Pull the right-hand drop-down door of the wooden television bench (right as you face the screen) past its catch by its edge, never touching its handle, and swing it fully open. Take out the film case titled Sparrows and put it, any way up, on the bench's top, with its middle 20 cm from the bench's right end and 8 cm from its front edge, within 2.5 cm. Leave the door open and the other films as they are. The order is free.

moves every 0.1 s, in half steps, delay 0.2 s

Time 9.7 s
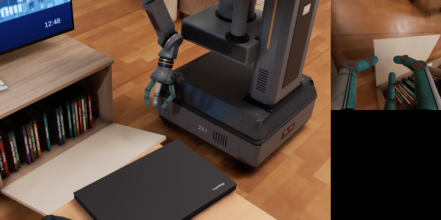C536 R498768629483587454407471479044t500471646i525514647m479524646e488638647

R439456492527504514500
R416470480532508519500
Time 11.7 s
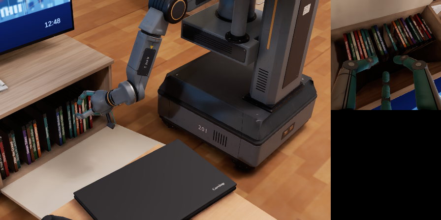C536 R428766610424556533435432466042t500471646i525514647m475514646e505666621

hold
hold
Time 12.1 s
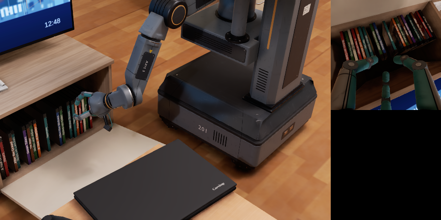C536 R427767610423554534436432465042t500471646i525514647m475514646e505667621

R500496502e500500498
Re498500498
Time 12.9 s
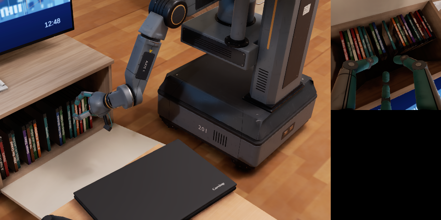C536 R426766610423554534436432465042t500471646i525514647m475514646e505667620

Re500504502
R500498502e502504502
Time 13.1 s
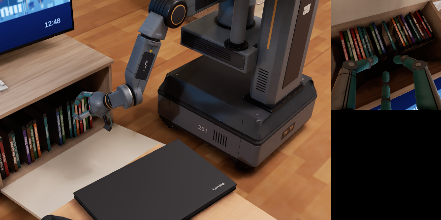C536 R426766610423554534436432465042t500471646i525514647m475514646e505667620

Re502506504
Re504506504
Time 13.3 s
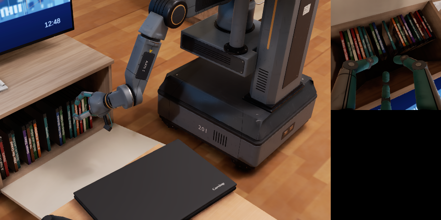C536 R426766610423554534436432465042t500471646i525514647m475514646e505667620

Re504506504
Re504506504
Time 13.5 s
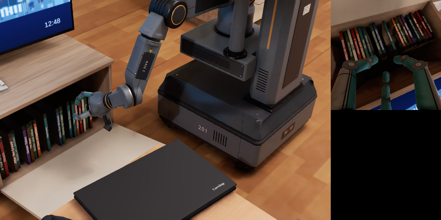C536 R426766610423554534436432465042t500471646i525514647m475514646e506667621

R500498500e504506504
hold
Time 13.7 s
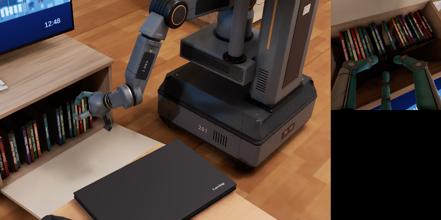C536 R426766610423554534436432465042t500471646i525514647m475514646e506668621

Re502506502
hold
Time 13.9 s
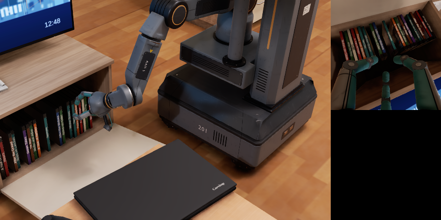C536 R426766610423554534436432465042t500471646i525514647m475514646e506668621

hold
hold
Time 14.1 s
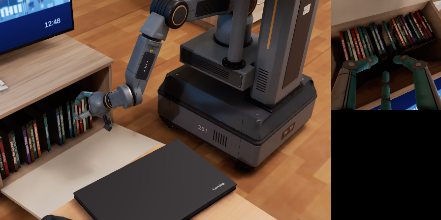C536 R426766610423554534436432465042t500471646i525514647m475514646e506668622

hold
R492502503498500500500
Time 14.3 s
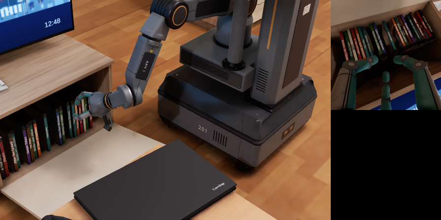C536 R426766610423554534436432465042t500471646i525514647m475514646e506668622

R482506504496502502500
R466510505492502503500
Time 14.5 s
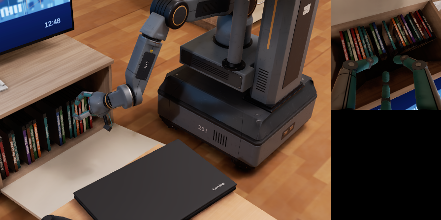C536 R426766610423554534436432465042t500471646i525514647m475514646e506668622

R452514504488504505500
R434522506482504506500
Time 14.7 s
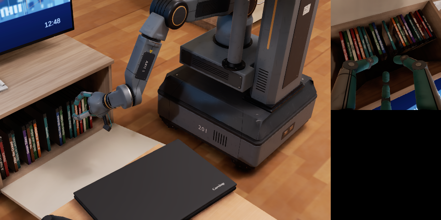C536 R425767610423554534436431466042t500471646i525514647m475514646e505670622

R422526507478506506500
R413528510477506508500
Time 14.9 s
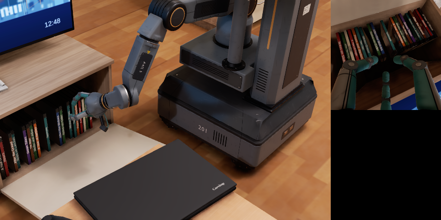C536 R421768610423555533436429469042t500471646i525514647m475514646e503673624

R411530510477506508500
R417528510479504508500
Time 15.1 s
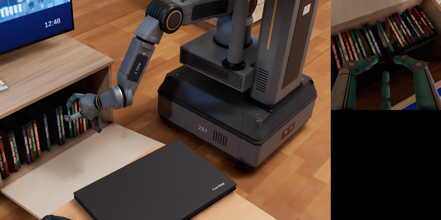C536 R415771611423555531437427475042t500471646i525514647m475514646e500677626

R428524509481504508500
R446516505484502505500
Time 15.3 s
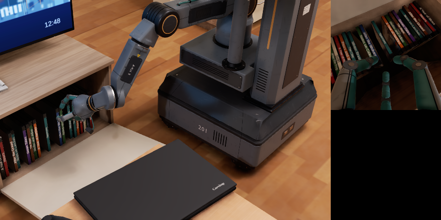C536 R407773611422555530438424481042t500471646i525514647m475514646e497683629

R462510504488502505500
R476504502
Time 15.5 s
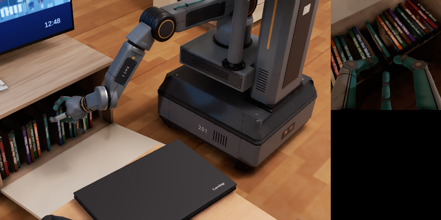C536 R402775612422555528439422485042t500471646i525514647m475514646e496687631

hold
hold
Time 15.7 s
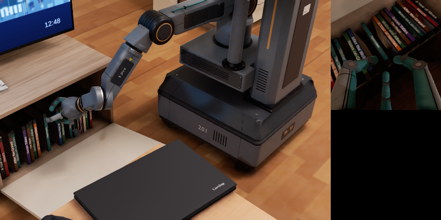C536 R399776612421555527440421488042t500471646i525514647m475514646e495690632

hold
hold
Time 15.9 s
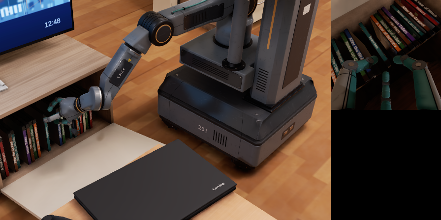C536 R398776612421555526441420489042t500471646i525514647m475514646e495690632

R496502504
R491506509
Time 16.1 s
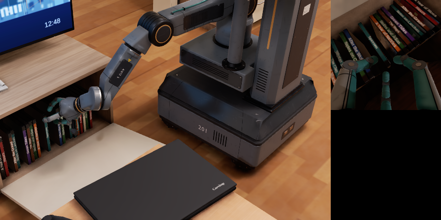C536 R398776612421555526441420489042t500471646i525514647m475514646e495690632

R484510518
R476514524
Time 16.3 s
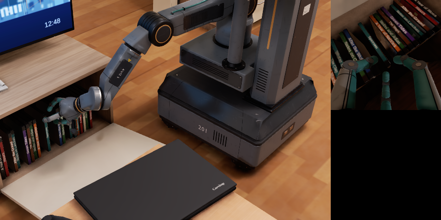C536 R397777612421555526441420489042t500471646i525514647m475514646e495691632

R471518529
R471518529
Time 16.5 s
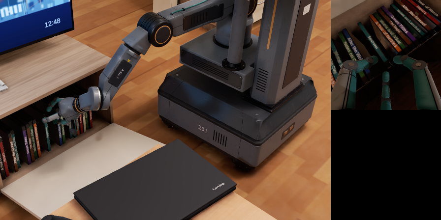C536 R396778614421555526441420489042t500471646i525514647m475514646e494692633

R470516527
R472516527
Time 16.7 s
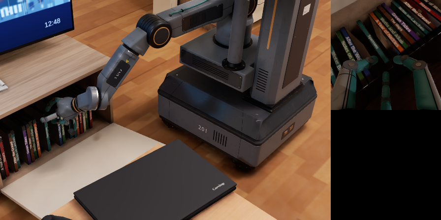C536 R394779616421555526441420489042t500471646i525514647m475514646e493695635

R478512520
R483508516
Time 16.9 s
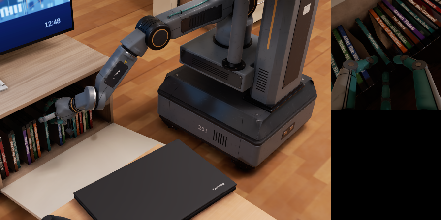C536 R391781618421555526441420489042t500471646i525514647m475514646e492698637

hold
hold
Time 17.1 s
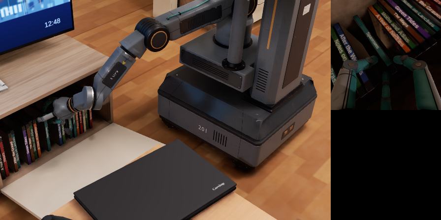C536 R389782620421555526441420489042t500471646i525514647m475514646e492700638

R498500502
Rt500505500i496498500m504498500
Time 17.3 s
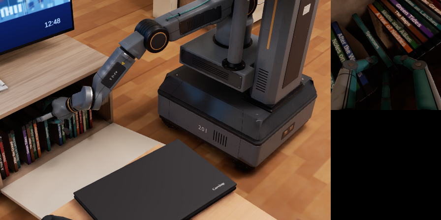C536 R389782620421555526441420489042t500471646i525514647m475514646e491701638

hold
Ri496498500
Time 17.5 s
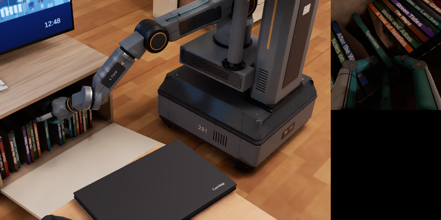C536 R388782621421555526441420489040t500472646i524514647m475514646e491701639

Rt500505500i496498500m504498500
Rt500505500i496498500m504498500
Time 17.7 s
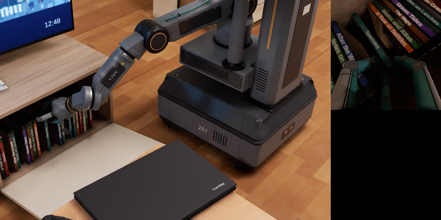C536 R388782621421555526441420489035t500475646i522513647m478513646e491701639

Ri496497500m504498500
Rt500505500i496497500m504498500
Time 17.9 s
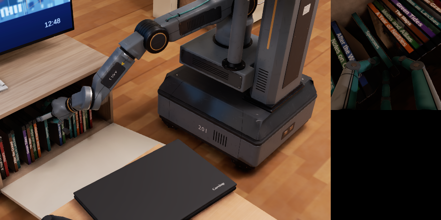C536 R388782621421555526441420489030t500477646i520512647m480512646e491701639

Rt500505500i495497500m504498500
Rt500505500i500500499m504497500
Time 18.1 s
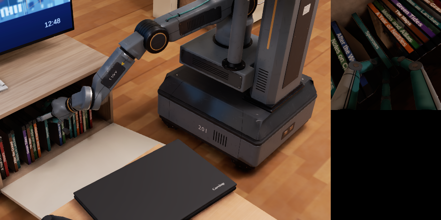C536 R388782621421555526441420489026t500480646i518511647m482511646e491701639

Rt500505500i500500499m504497500
Rt500506500m505497500
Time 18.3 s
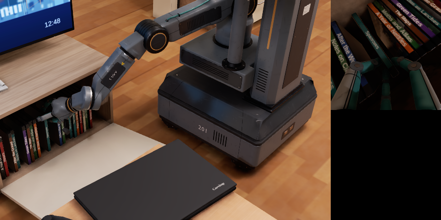C536 R388782621421555526441420489023t500482647i518510648m483510647e491701639

Rt500506500m505498500
Rt500506499m505498500
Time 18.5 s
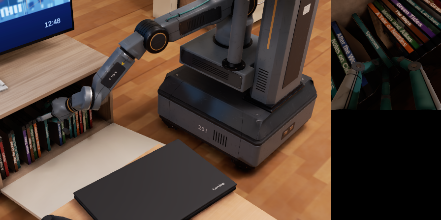C536 R388783621421555526441420489020t500485647i519511647m485508647e491701639

Rt500507499m505497500
Rt500507499m505497499
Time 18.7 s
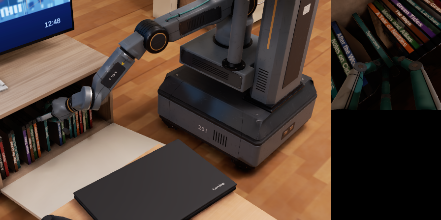C536 R388783621421555526441420489017t500488648i520512647m488507647e491701639

Rt500507499m506497499
Rm505497499
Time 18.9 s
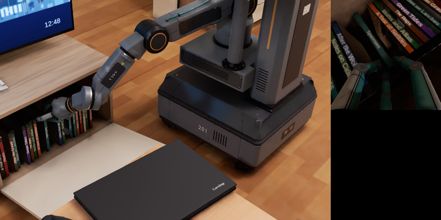C536 R388783621421555526441420489014t500490648i521512648m490506647e491701639

Rt500506496i491494496m506497496
Rt500515491i480488489m516491488
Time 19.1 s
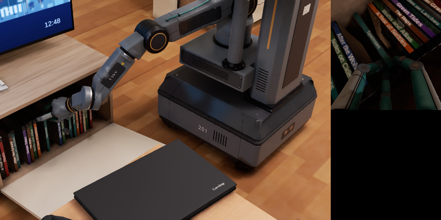C536 R388783621421555526441420489011t500492648i521513648m493504647e491701639

Rt500522485i470482481m525485479
Rt500523484i469482479m526485477
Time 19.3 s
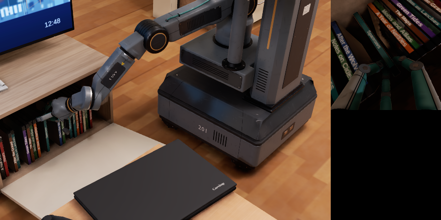C536 R388783621421555526441420489009t500493647i521512647m494504646e491701639

Ri470482480m526485478
Rt500522485
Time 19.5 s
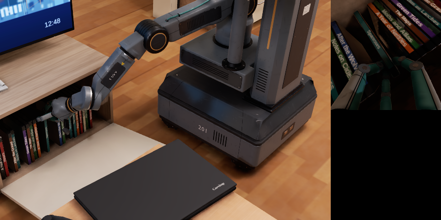C536 R388783621421555526441420489007t500494646i519512646m494503645e491701639

Ri471483481
hold
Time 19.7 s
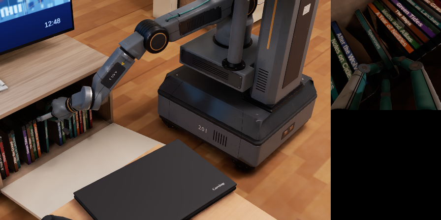C536 R388782621421555526441420489007t500494646i519511646m494503645e491701639

hold
R504494498
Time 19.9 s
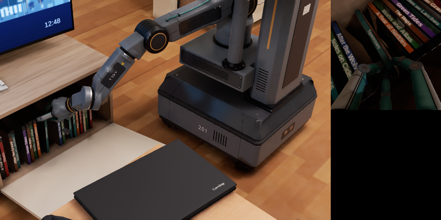C536 R388783621421555526441420489007t500494646i519511646m494503645e491701639

R510492497
R517484492
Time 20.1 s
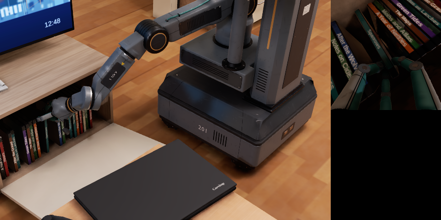C536 R388783621421555526441420489007t500494646i519511646m494503645e491701639

R527480485
R538470474
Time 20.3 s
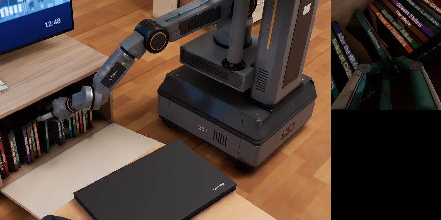C536 R389782620421555526441420489007t500494646i519512646m494503645e491699638

R551466465i471482481
R564460452
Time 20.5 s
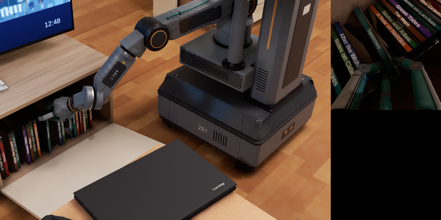C536 R391781619421555526441420489007t500494646i519512646m495503645e492695636

R573458443
R580458434
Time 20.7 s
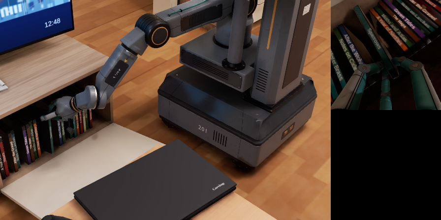C536 R395778616421555526441420489007t500494646i519512646m494503645e494690633

R584456430
R587454426
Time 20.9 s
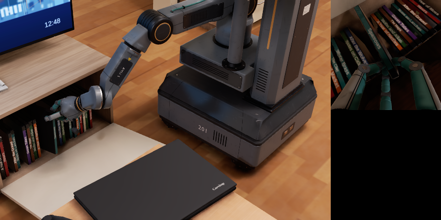C536 R401775611421555526441420489007t500494646i519512646m494503645e497685630

R591450421
R595448419
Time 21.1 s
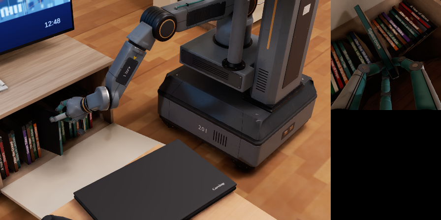C536 R408772606421555526441420489007t500494646i519512646m494503645e501680625

R597444417
R595438421
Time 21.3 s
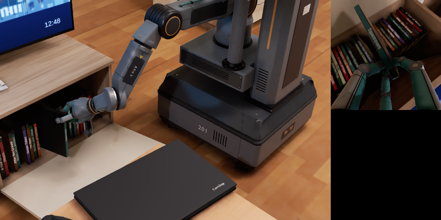C536 R417767598421555526441420489007t500494646i519512646m494503645e505676621

R592428427502502498500
R583414442
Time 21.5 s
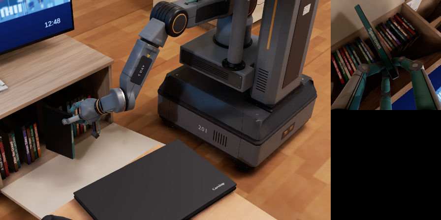C536 R423764593421555526441420489007t500494646i519512646m494502645e510671617

R574402455506504497500
R562386474508506497500
